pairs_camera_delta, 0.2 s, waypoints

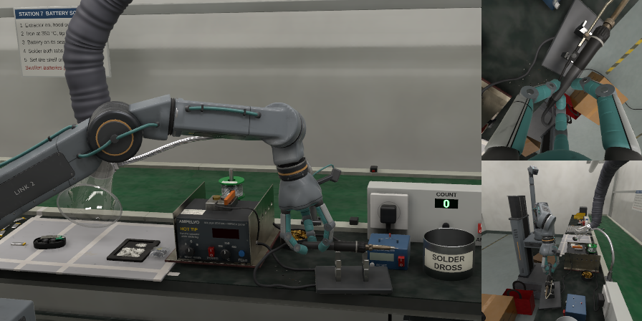R 144 166 1609, 26 92 29, -4 31 -95, 20, tips 0 -10 148, 18 15 147, -19 9 146. Camera 706, -5 -96 -28

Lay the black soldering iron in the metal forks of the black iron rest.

position x=-4 y=+5 z=-3 rotation rx=+3.8 ry=-3.6 rz=+0.8 grip=-15 thumb thumb_x=+0 thumb_y=+21 thumb_z=-12 index index_x=-7 index_y=-18 index_z=-6 middle middle_x=+4 middle_y=-12 middle_z=-4
